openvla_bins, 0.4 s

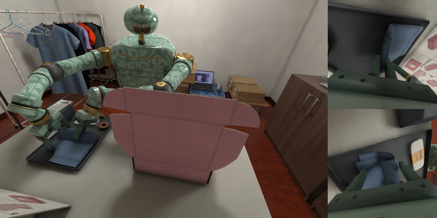R -460 118 657, 3 63 78, 19 -77 61, 90. L -390 122 671, -46 89 3, -14 -3 -99, 14. Base. Camera 1266, 4 -84 -54

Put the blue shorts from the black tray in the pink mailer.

128 128 128 128 129 128 198 128 128 128 128 128 128 0 128 128 128
